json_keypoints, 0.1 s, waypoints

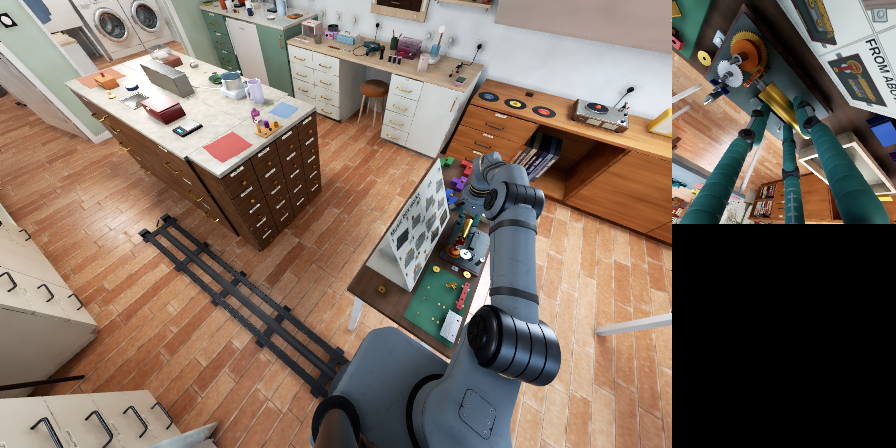R 703 57 72, 0 -26 -97, 0 97 -26, 40. Base. Camera -1 210 825, 47 32 -82, 57 -82 0
{"arm": {"points": [703.1, 87.4, 188.2, 703.1, 27.6, 79.8, 703.3, 86.0, 64.4]}, "base": [0.0, 0.0, 0.000]}

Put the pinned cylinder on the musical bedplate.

{"arm": {"points": [703.0, 86.9, 181.5, 702.5, 31.3, 72.1, 702.3, 80.8, 58.9]}, "base": [-0.1, 0.1, 0.000]}
